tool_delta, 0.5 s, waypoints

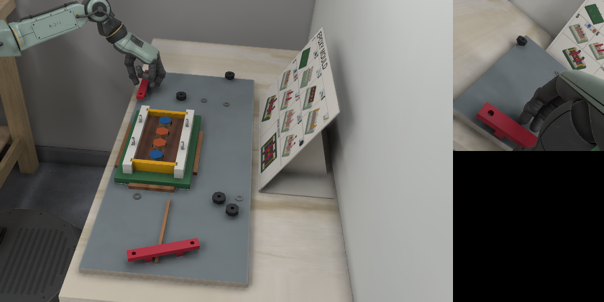R -197 843 1341, 0 100 0, 100 0 -5, 32, tips 20 31 149, 31 82 150, 8 82 150, -13 48 80. Base. Camera 892, 4 64 77, 100 -7 0

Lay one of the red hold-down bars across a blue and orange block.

R499500502501500500485t500508500i500492500m500492500r500500500 B500500500
